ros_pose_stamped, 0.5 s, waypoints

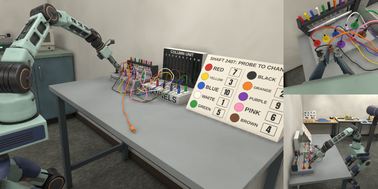R 718 314 95, 63 -13 -76, -20 -98 1, 13. Base. Camera -111 -848 402, 63 70 -33, 75 -66 3
pose: {position: {x: 0.7183, y: 0.3145, z: 0.0953}, orientation: {x: 0.934, y: -0.092, z: 0.342, w: 0.038}}
gripper: {position: 0.0125}
base: {forward: 0.0000, left: 0.0000, turn_left: 0.000}

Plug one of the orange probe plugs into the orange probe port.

pose: {position: {x: 0.7197, y: 0.3180, z: 0.0943}, orientation: {x: 0.935, y: -0.093, z: 0.341, w: 0.040}}
gripper: {position: 0.0000}
base: {forward: -0.0002, left: 0.0000, turn_left: 0.000}
